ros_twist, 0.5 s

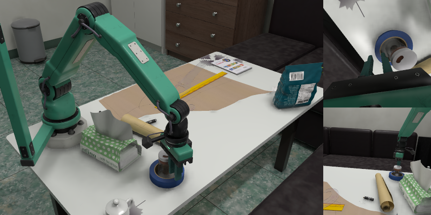R 419 -248 555, 0 0 -100, -50 87 0, 24. Camera 406 -965 1230, -3 85 -53, 100 4 0

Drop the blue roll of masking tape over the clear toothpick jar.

twist: {linear: {x: 0.011, y: -0.016, z: 0.144}, angular: {x: 0.00, y: 0.00, z: 0.00}}
gripper: {position: 0.041}
